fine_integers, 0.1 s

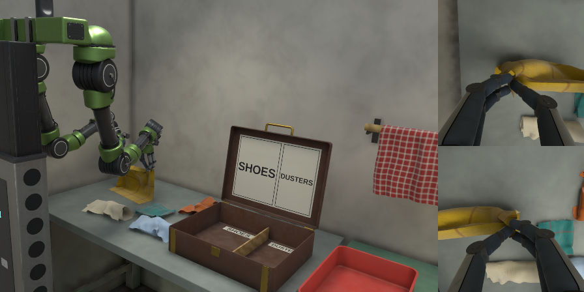R 552 -9 955, 18 1 -98, 0 -100 -1, 0, tips 0 -6 147, 12 6 148, -12 7 147. L 552 199 955, 18 0 -98, 0 -100 -1, 0, tips 0 6 146, 12 -6 147, -12 -7 146. Base. Camera -783 -1378 1532, 80 56 -23, 58 -81 5
55160,-931,95515,-31213,4,-2775,0,0,-552,14659,1151,592,14772,-1152,670,14725,55191,19885,95538,-31241,33,-2809,0,0,628,14581,1152,-613,14666,-1151,-650,14646,0,0,0

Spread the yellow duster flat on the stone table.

56266,-988,94500,-31274,11,-2409,0,0,1155,13812,1151,-717,14180,-1151,-544,14185,56332,19869,94540,-31290,31,-2473,0,0,-854,13848,1152,450,14134,-1152,447,14181,-6,0,0
